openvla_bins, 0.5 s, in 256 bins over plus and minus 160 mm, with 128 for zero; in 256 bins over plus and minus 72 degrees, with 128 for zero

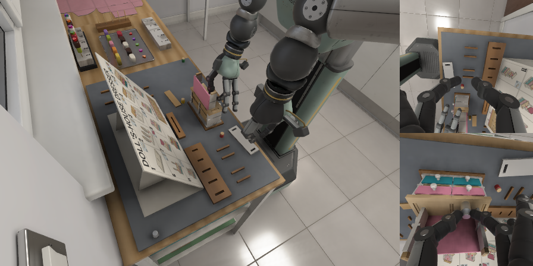R 51 -132 771, -31 74 60, 60 64 -47, 11, tips 0 -15 145, 23 85 142, 0 13 146, -23 79 145. L 151 7 572, -5 58 81, -89 35 -30, 16, tips 0 17 145, 23 -102 129, 0 -16 147, -23 -103 129. Base. Camera 1471, 5 -58 -81

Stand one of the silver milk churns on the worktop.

128 128 128 128 128 128 52 128 123 128 128 138 121 128 134 128 128 143 119 128 128 128 128 128 128 32 128 128 128 128 128 128 128 128 128 128 128 128 128 128 128
